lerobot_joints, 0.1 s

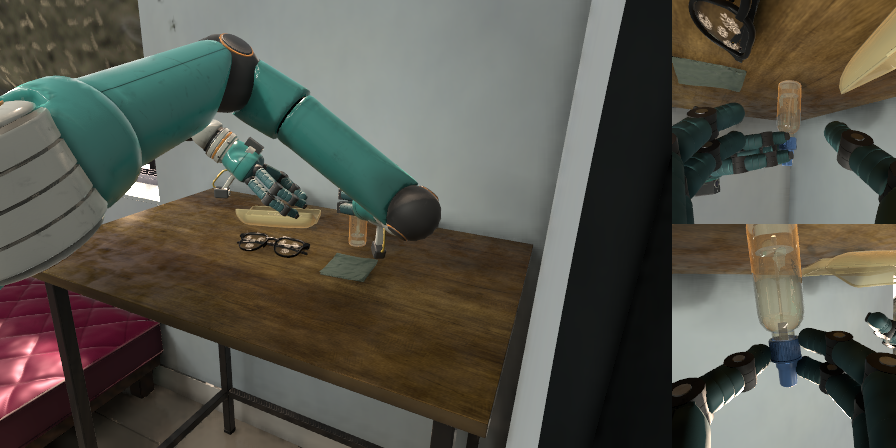R joints 142 16 138 102 142 106 -38, 668 -260 90, 75 63 -21, -64 77 6, 17, tips 0 -17 146, 12 18 147, -12 15 147. L joints 104 35 -52 88 -111 52 96, 619 -155 84, 33 -74 -59, 91 41 -1, 57, tips 0 38 146, 12 -36 147, -12 -36 147. Torso joints 274. Camera -61 -568 323, 85 41 -34, 45 -89 3
{"right_j1.pos": 142.0, "right_j2.pos": 15.6, "right_j3.pos": 138.3, "right_j4.pos": 102.4, "right_j5.pos": 142.2, "right_j6.pos": 105.7, "right_j7.pos": -38.5, "right_grip.pos": 13, "right_thumb_x.pos": 0.0, "right_thumb_y.pos": -17.4, "right_thumb_z.pos": 145.7, "right_index_x.pos": 11.5, "right_index_y.pos": 18.3, "right_index_z.pos": 146.7, "right_middle_x.pos": -11.5, "right_middle_y.pos": 15.0, "right_middle_z.pos": 146.6, "left_j1.pos": 104.4, "left_j2.pos": 35.0, "left_j3.pos": -52.1, "left_j4.pos": 88.2, "left_j5.pos": -110.7, "left_j6.pos": 52.4, "left_j7.pos": 95.8, "left_grip.pos": 46, "left_thumb_x.pos": 0.0, "left_thumb_y.pos": 38.4, "left_thumb_z.pos": 145.9, "left_index_x.pos": 11.5, "left_index_y.pos": -36.1, "left_index_z.pos": 146.9, "left_middle_x.pos": -11.5, "left_middle_y.pos": -36.1, "left_middle_z.pos": 146.9, "t1.pos": 273.6}

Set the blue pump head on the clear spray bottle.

{"right_j1.pos": 141.9, "right_j2.pos": 15.6, "right_j3.pos": 138.3, "right_j4.pos": 102.3, "right_j5.pos": 142.2, "right_j6.pos": 105.6, "right_j7.pos": -38.4, "right_grip.pos": 14, "right_thumb_x.pos": 0.0, "right_thumb_y.pos": -18.9, "right_thumb_z.pos": 145.7, "right_index_x.pos": 11.5, "right_index_y.pos": 19.8, "right_index_z.pos": 146.7, "right_middle_x.pos": -11.5, "right_middle_y.pos": 16.6, "right_middle_z.pos": 146.6, "left_j1.pos": 104.4, "left_j2.pos": 35.0, "left_j3.pos": -52.1, "left_j4.pos": 88.2, "left_j5.pos": -110.7, "left_j6.pos": 52.4, "left_j7.pos": 95.8, "left_grip.pos": 40, "left_thumb_x.pos": 0.0, "left_thumb_y.pos": 34.3, "left_thumb_z.pos": 145.9, "left_index_x.pos": 11.5, "left_index_y.pos": -32.9, "left_index_z.pos": 146.8, "left_middle_x.pos": -11.5, "left_middle_y.pos": -32.9, "left_middle_z.pos": 146.8, "t1.pos": 273.6}
